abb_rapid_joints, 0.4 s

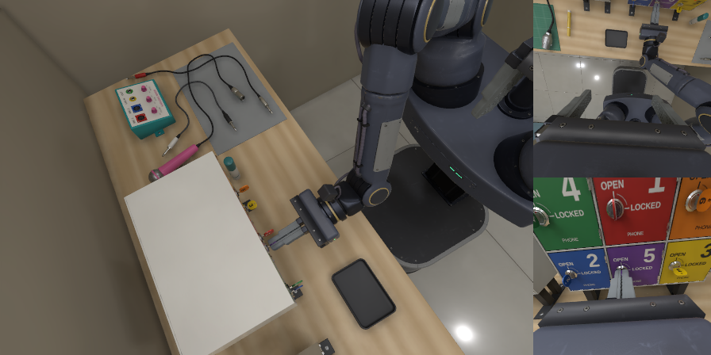R joints -29 66 -4 101 33 -66 -24, 623 6 921, 98 0 -21, 0 -100 0, 1. L joints -45 11 -12 73 -15 108 29, 366 128 1269, 0 0 -100, 0 -100 0, 110. Torso joints 521. Camera 637 148 1563, -10 -40 -91, -87 47 -11
T_ROB_R: MoveAbsJ [-28.6,66.4,-4.5,101.0,32.6,-65.9,-23.8], vmax, fine, tool0;
T_ROB_R: g_MoveTo 1.0;
T_ROB_L: MoveAbsJ [-44.7,10.7,-12.0,72.5,-15.3,107.5,29.5], vmax, fine, tool0;
T_ROB_L: g_MoveTo 110.0;
Set_torso [521.0];

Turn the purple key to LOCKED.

T_ROB_R: MoveAbsJ [-15.6,66.4,6.1,103.3,15.9,-70.4,10.8], vmax, fine, tool0;
T_ROB_R: g_MoveTo 0.0;
